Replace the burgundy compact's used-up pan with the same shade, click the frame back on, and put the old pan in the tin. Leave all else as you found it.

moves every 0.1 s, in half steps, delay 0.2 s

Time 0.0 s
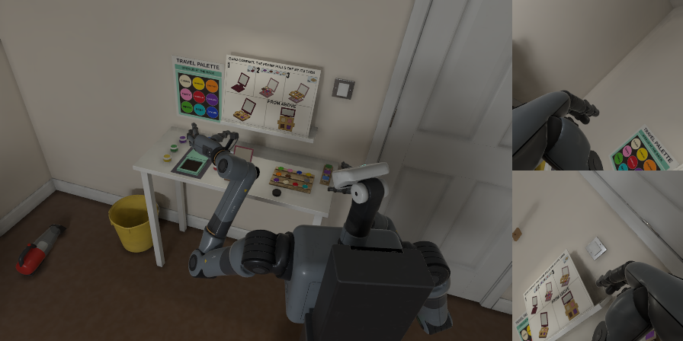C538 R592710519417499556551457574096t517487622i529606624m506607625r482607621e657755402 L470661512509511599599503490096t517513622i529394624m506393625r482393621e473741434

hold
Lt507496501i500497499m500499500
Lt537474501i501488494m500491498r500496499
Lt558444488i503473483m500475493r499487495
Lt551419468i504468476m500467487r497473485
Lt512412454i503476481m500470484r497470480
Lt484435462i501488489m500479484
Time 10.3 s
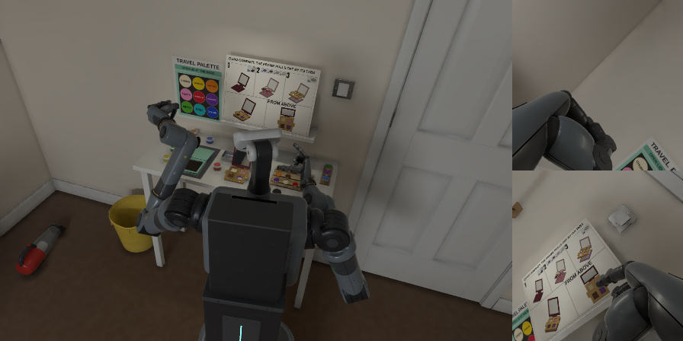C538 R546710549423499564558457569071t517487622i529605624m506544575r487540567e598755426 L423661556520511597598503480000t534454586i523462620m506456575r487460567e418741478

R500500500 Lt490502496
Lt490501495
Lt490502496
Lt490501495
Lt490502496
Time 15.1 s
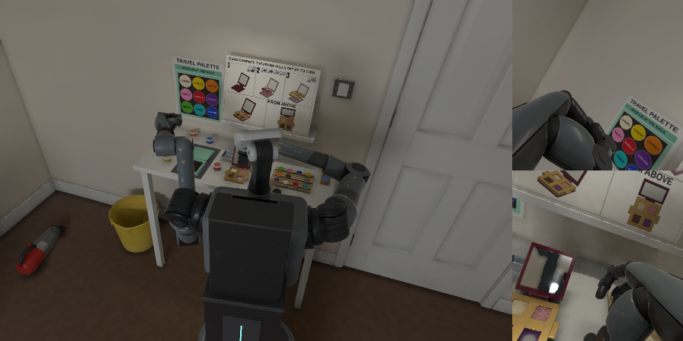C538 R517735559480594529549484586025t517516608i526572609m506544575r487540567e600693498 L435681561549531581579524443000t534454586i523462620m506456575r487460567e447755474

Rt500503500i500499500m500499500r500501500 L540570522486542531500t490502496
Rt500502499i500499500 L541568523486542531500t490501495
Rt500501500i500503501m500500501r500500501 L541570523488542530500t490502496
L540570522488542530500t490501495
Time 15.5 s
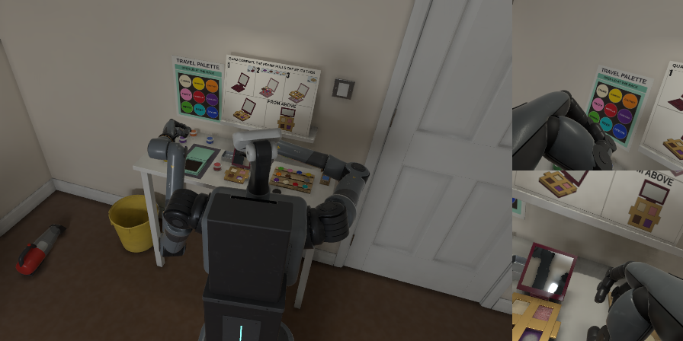C538 R516735559480594529549483586017t517522608i526567608m506544574r487540566e600693498 L444697565562551560550533420000t534454586i523462620m506456575r487460567e435755466

Rt500501500 L540570522488542530500t490502496
L543570522488542533500t490501495
L543570522488540533500t490502496
L543570522486540531500t490501495
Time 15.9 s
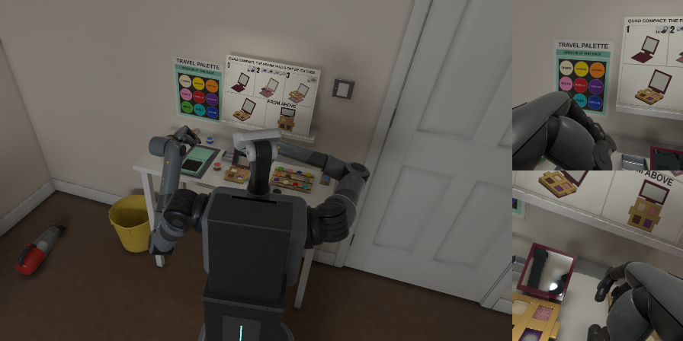C538 R516735559480594529548483586017t517523608i526569609m506544575r487540567e600693498 L453713569563570533514532406000t534454586i523462620m506456575r487460567e427751468

L543570522488542530500t490502496
L539564520489538528500t490501495
L531552516491530524500t490502496
L523534511493520516500t490501495
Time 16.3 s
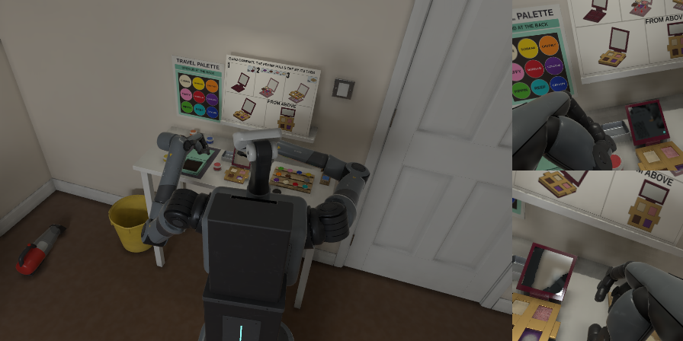C538 R516735559480594529549483586017t517523608i526569609m506544575r487540567e600693498 L462729573552585508477522405000t534454586i523462620m506456575r487460567e422745476

L510514504t490502496
Lt490501495
L499500499t490502496
Lt490501495
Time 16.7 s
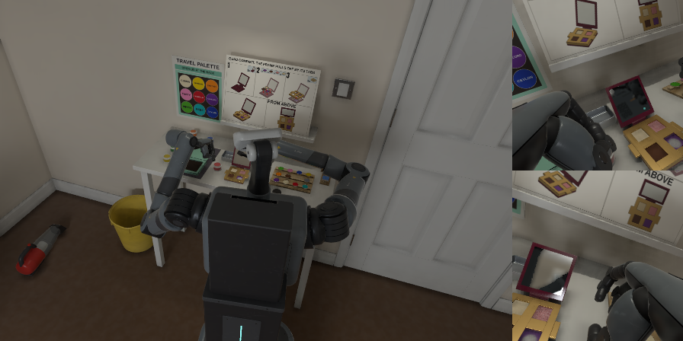C538 R516735559480594529549483586017t517523608i526569609m506544575r487540567e600693498 L466735575544590498464515408000t534454586i523462620m506456575r487460567e422743479

R497506503496500496500 L517506494503504500500t490502496
R487518507491500489500 L545514485507512496500t490501495
R478530515486500483500 L572520477511516494500t490502496
R472538518481498479500 L589524471513520493500t490501495
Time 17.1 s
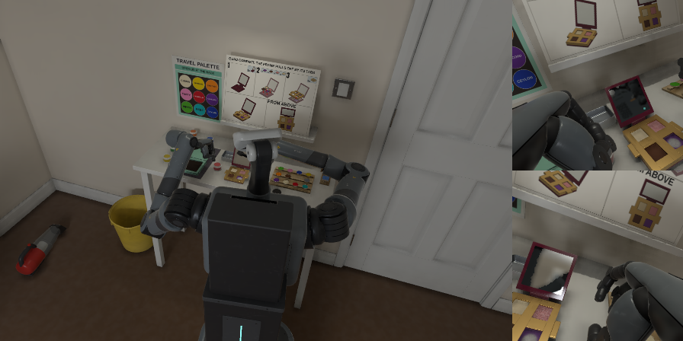C538 R516736560482595527548484586017t517523608i526569609m506544575r487540567e597693499 L469736574544590498461517409000t534455586i523462620m506456575r487460567e423745478

R471540516481498479500 L589528471513522493500t490502496e534528480
R473536513481498482500 L580530474513520493500t490501495
R482528510486498486500 L559526482508514494500t490502496
R489520506493500493500 L534522488506508497500t490501495
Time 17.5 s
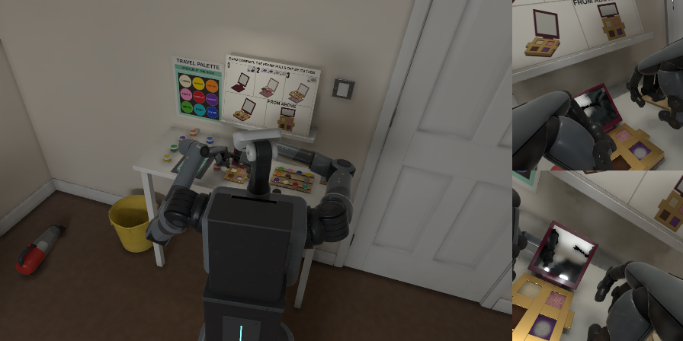C538 R510745563497599514545489589017t517523608i526569609m506544575r487540567e584694504 L488742568548588500449528418000t534455586i523462620m506456575r487460567e430750474

R494516503499500496500 L518520495t490502496
R499516501 L511520497t490501495
R499516501 L508520500t490502496
R499518501 L506520500t490501495
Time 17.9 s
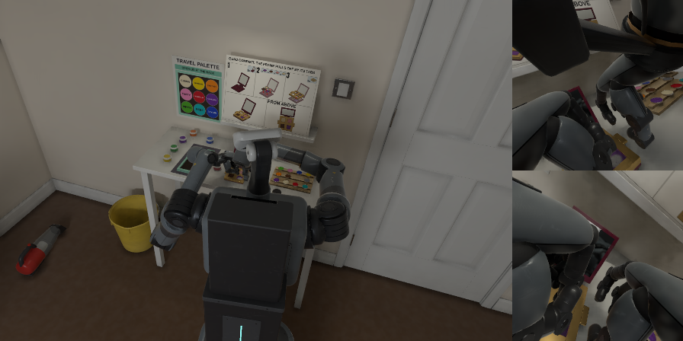C538 R508750564503600509544491589017t517523608i526569609m506544575r487540567e579695505 L495747566550587501446532422000t534455586i523462620m506456575r487460567e432752472

R500514500 L503516500t490502496
Lt490501495
Lt490502496i501489505
L501506501t490501495i501488505
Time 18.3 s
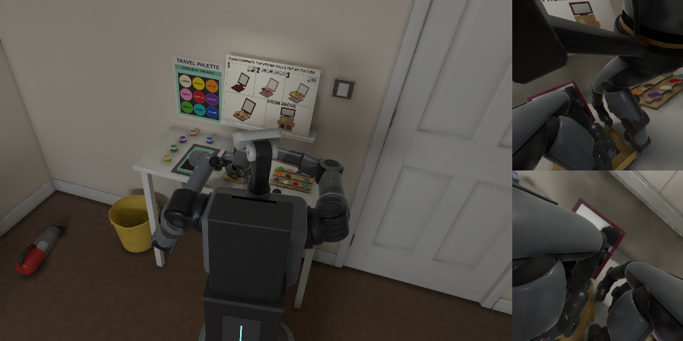C538 R508753564503600509544491589017t517523608i526569609m506544575r487540567e579696505 L496750566550587501446532422000t534455586i523463620m506456575r487460567e432752471

Lt490502496i501487505
R499500501 Lt490501495i501486506
R496500501499500501500 Lt490501496i501485506
R494500503 Li501484506
R494502503 Lt490502496i501483506
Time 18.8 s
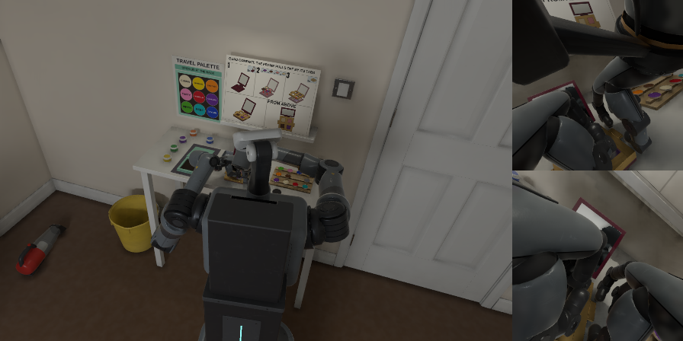C538 R507753564503600509544491589017t517523608i526569609m506544575r487540567e579696505 L496750566550587501446532422000t534454586i523462620m506456575r487460567e432752471

R494500503 Lt490502495i502482507
Lt490502496i502481506
Lt490502495
Rt501503500i500497500 Lt490502496i501483506
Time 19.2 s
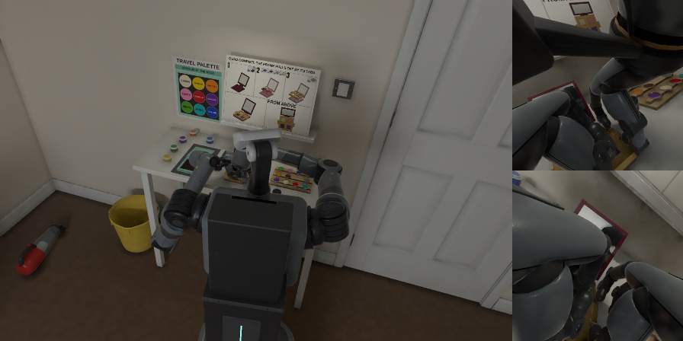C538 R507753564502600508544492589017t517523608i526569609m506544575r487540567e578696505 L496750566550587501446532422000t534454586i523460621m506456575r487460567e432753471

Rt500505500i499495500 Lt496500497i501489503
Ri500499500
Rt500503500 Li501490502
Ri500500499 Li501493502
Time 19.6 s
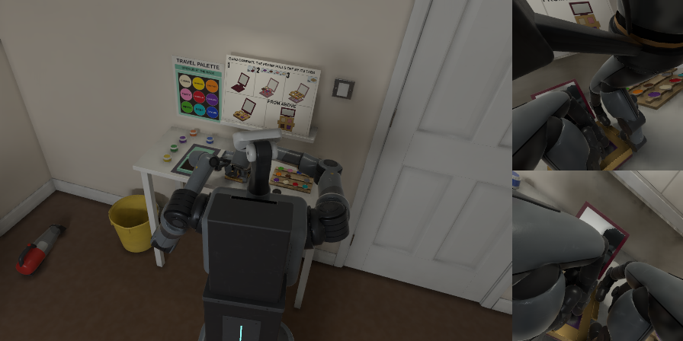C538 R507752564502600509544491589013t517527608i526569610m506544575r487540567e578696505 L496750566550587501446532422000t524456581i524448625m506456575r487460567e432753471

Rt500501500 Li501494502
Rt500502500 Li500495501
R499500499i500499500 Li501493502
R497496500t500502500 Li500495501
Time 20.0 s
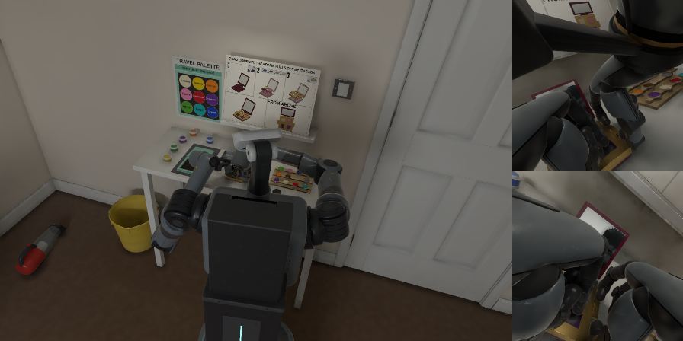C538 R507752564502600508544491589012t517529608i526570609m506544575r487540567e578696505 L496750566550587501446532422000t523456581i524447625m506456575r487460567e432753471

R497492500 Li500497501
R497492500i500499499
R499490499 Li500499501
R500492500
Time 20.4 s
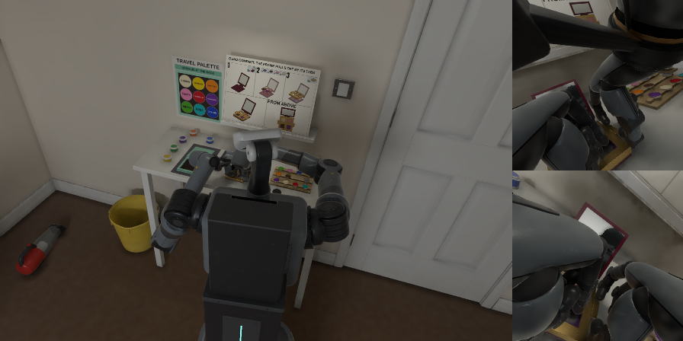C538 R507751564502600508544492589010t517530608i526570609m506544575r487540567e578695505 L496750566550587501446532422000t523456581i524446626m506456575r487460567e432753471

Rt501499499i500496499
Rt501505497i499490497m500500497r500500497 Li500501500
Rt500501500i500496500m500499500r500500499 Li500502499
Ri500496501m500500501r500500501 Li500506498
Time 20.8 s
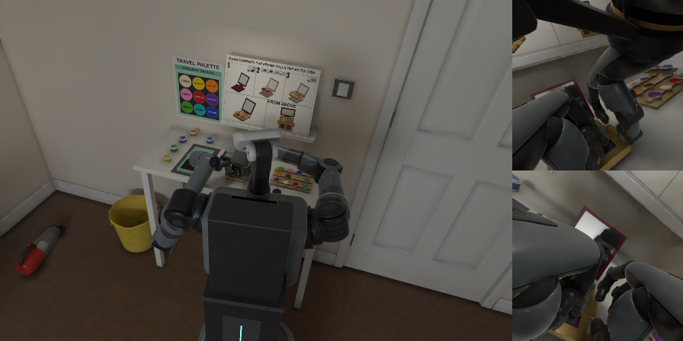C538 R507750564502600508544492589008t518531607i526566608m506544574r487540566e578695505 L496750566550587501446532422000t523456581i524446626m506456575r487460567e432753471

Ri500497502r500500502 Li499507498
R500500500t500500501r500500501 L497500497i499508498
R500498500t500501500i500495500 L487486493i499508497
Rt500503500i500495500 L477472489i500504498
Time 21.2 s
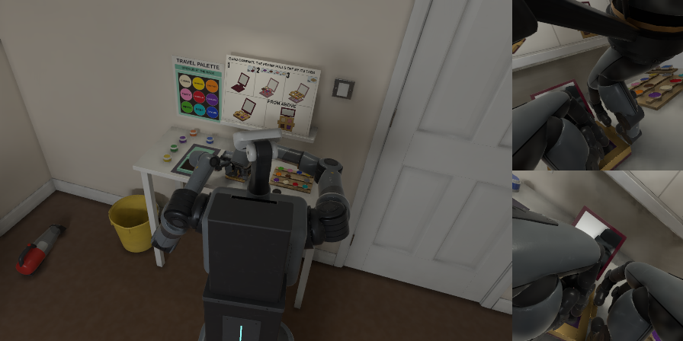C538 R507750564502600508544492589004t517532608i525561609m506544575r487540567e578695505 L496750566550587501446532422000t523456581i524450625m506456575r487460567e432753471

R500496500t500504500i500495500 L472464489
R500494500i500495500 L465466496497498500500i500498501
R501488499t500503500i500495500 L451470514493490502500
R506478494t500503500i500495500 L434472528489484506500
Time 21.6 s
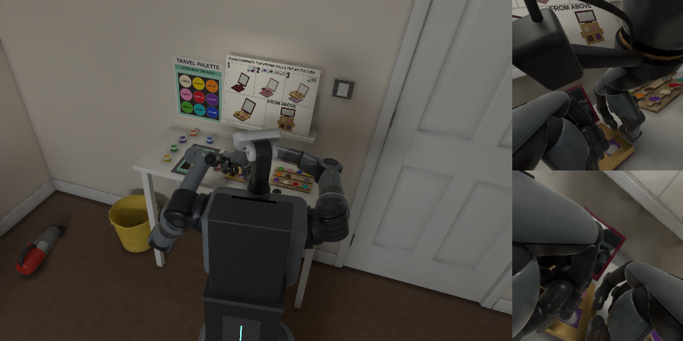C538 R507749564502600508544492589000t517535608i525555609m506544575r487540567e578694505 L490743564550587500447531421000t523456581i523454623m506456575r487460567e429751471

R515464484t500504500 L423472537487480507500
R528460471t500504500e541490492 L420472540486478509500i500501500
R543480458t500505500 L429474537489480509500
R556500448t501504498i500495497m500500499r500500499 L445480531492484506500
